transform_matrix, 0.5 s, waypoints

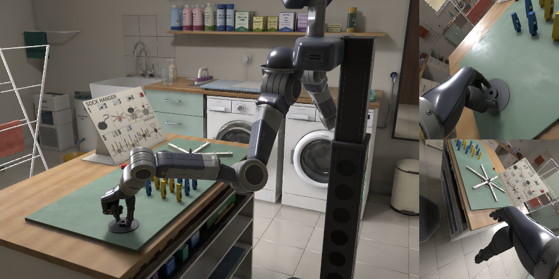R 270 -401 173, 0 0 -100, 71 71 0, 96, tips 15 -12 123, 21 106 124, 4 106 125, -13 107 122, -28 104 102. L 435 567 34, 0 0 -100, -98 21 0, 16, tips 15 -25 125, 15 -70 126, 6 -44 74, -10 -40 66, -22 -39 60. Base. Camera -248 1390 603, 42 -86 -30, -90 -43 -1
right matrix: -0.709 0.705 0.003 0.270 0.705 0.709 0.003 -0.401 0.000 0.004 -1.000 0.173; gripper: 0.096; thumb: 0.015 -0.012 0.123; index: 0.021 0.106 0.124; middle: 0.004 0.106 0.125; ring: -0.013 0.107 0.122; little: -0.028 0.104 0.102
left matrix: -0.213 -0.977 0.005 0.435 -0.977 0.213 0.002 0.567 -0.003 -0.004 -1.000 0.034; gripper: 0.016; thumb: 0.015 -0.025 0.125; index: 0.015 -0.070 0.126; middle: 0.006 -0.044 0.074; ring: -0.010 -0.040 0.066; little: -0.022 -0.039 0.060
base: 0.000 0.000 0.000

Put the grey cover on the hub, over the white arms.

right matrix: -0.709 0.705 0.008 0.270 0.705 0.709 0.000 -0.401 -0.006 0.006 -1.000 0.173
left matrix: -0.213 -0.977 0.005 0.443 -0.977 0.213 0.000 0.520 -0.002 -0.005 -1.000 0.091; gripper: 0.000; thumb: 0.016 -0.033 0.122; index: 0.016 -0.059 0.124; middle: 0.006 -0.044 0.069; ring: -0.010 -0.040 0.061; little: -0.020 -0.040 0.056
base: 0.000 -0.001 0.000
